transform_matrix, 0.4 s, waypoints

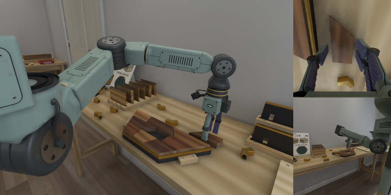R 709 -179 41, 0 0 -100, 100 -5 0, 60. Camera 176 -309 377, 72 58 -38, 63 -78 2
matrix: 0.052 0.999 -0.001 0.709 0.999 -0.052 0.003 -0.179 0.003 -0.001 -1.000 0.041; gripper: 0.060

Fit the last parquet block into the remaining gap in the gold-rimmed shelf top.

matrix: 0.051 0.999 0.001 0.709 0.999 -0.051 0.003 -0.179 0.003 0.001 -1.000 0.034; gripper: 0.044
